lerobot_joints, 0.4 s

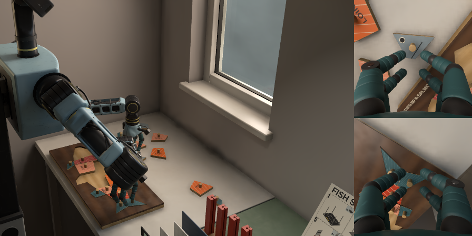R joints 31 60 -78 126 43 -75 -141, 285 -195 897, 0 1 -100, -87 -49 -1, 23, tips 19 -19 131, 19 20 131, -19 20 131, -19 -20 131. L joints 24 5 -27 73 14 -93 50, 489 130 877, 0 1 -100, -89 -45 0, 23, tips 19 20 131, 19 -19 131, -19 -19 131, -19 19 131. Torso joints 861. Base. Camera -293 -1372 1872, 50 74 -44, 84 -55 3
{"right_j1.pos": 30.9, "right_j2.pos": 59.6, "right_j3.pos": -77.6, "right_j4.pos": 125.7, "right_j5.pos": 42.7, "right_j6.pos": -75.4, "right_j7.pos": -140.7, "right_grip.pos": 20, "right_thumb_x.pos": 18.9, "right_thumb_y.pos": -19.4, "right_thumb_z.pos": 130.8, "right_index_x.pos": 18.6, "right_index_y.pos": 19.5, "right_index_z.pos": 131.1, "right_middle_x.pos": -18.6, "right_middle_y.pos": 20.0, "right_middle_z.pos": 131.2, "right_ring_x.pos": -18.6, "right_ring_y.pos": -20.0, "right_ring_z.pos": 131.1, "left_j1.pos": 24.2, "left_j2.pos": 4.7, "left_j3.pos": -26.5, "left_j4.pos": 72.9, "left_j5.pos": 14.2, "left_j6.pos": -93.0, "left_j7.pos": 50.3, "left_grip.pos": 20, "left_thumb_x.pos": 18.6, "left_thumb_y.pos": 19.7, "left_thumb_z.pos": 130.8, "left_index_x.pos": 18.6, "left_index_y.pos": -19.4, "left_index_z.pos": 130.7, "left_middle_x.pos": -18.6, "left_middle_y.pos": -19.1, "left_middle_z.pos": 130.6, "left_ring_x.pos": -18.6, "left_ring_y.pos": 18.9, "left_ring_z.pos": 130.5, "t1.pos": 861.2, "forward.pos": 0.0, "left.pos": 0.0, "turn_left.pos": 0.0}

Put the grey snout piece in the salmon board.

{"right_j1.pos": 28.2, "right_j2.pos": 75.6, "right_j3.pos": -77.3, "right_j4.pos": 128.5, "right_j5.pos": 46.0, "right_j6.pos": -64.2, "right_j7.pos": -148.0, "right_grip.pos": 20, "right_thumb_x.pos": 18.9, "right_thumb_y.pos": -20.0, "right_thumb_z.pos": 130.8, "right_index_x.pos": 18.6, "right_index_y.pos": 20.2, "right_index_z.pos": 131.0, "right_middle_x.pos": -18.6, "right_middle_y.pos": 20.5, "right_middle_z.pos": 131.1, "right_ring_x.pos": -18.6, "right_ring_y.pos": -20.5, "right_ring_z.pos": 131.3, "left_j1.pos": 24.2, "left_j2.pos": 4.6, "left_j3.pos": -26.5, "left_j4.pos": 72.5, "left_j5.pos": 14.1, "left_j6.pos": -92.3, "left_j7.pos": 50.5, "left_grip.pos": 20, "left_thumb_x.pos": 18.6, "left_thumb_y.pos": 19.6, "left_thumb_z.pos": 130.8, "left_index_x.pos": 18.6, "left_index_y.pos": -19.8, "left_index_z.pos": 130.8, "left_middle_x.pos": -18.6, "left_middle_y.pos": -18.6, "left_middle_z.pos": 130.6, "left_ring_x.pos": -18.6, "left_ring_y.pos": 18.3, "left_ring_z.pos": 130.5, "t1.pos": 861.2, "forward.pos": 0.0, "left.pos": 0.1, "turn_left.pos": 0.0}
